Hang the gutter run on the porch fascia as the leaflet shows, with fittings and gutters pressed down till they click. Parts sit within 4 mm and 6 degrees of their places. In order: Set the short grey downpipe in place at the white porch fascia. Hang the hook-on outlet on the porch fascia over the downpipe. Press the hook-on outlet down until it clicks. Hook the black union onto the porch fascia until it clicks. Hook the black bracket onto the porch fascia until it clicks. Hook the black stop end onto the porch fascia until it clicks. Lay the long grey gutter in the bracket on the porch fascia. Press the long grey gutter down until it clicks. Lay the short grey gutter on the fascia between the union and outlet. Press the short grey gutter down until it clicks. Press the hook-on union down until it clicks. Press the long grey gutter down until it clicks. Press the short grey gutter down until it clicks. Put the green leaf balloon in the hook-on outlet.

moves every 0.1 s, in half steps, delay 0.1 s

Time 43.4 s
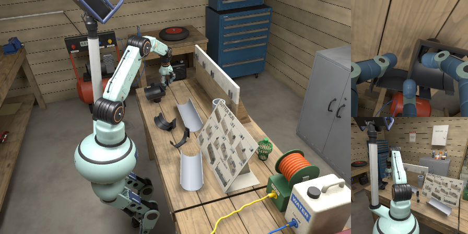C536 R465728674493598518403498475036t500474647i523513646m478513647e443628589

R459518540507464497500
R478510522504480498500
hold
R500498500
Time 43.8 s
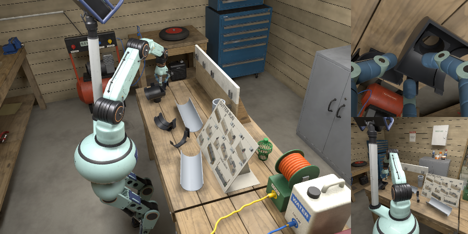C536 R459730680492598519409500459036t500474647i523513646m478513647e441631593

hold
hold
hold
R495524504
R493548507500498500500
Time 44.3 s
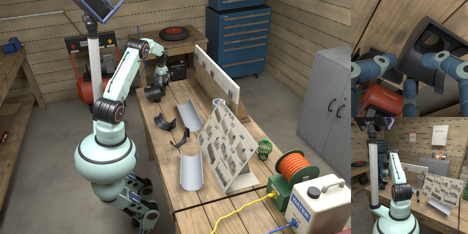C536 R459730680492598519409500459036t500474647i523513646m478513647e441632594

R492560512
R492560512
R493554510
R496540507
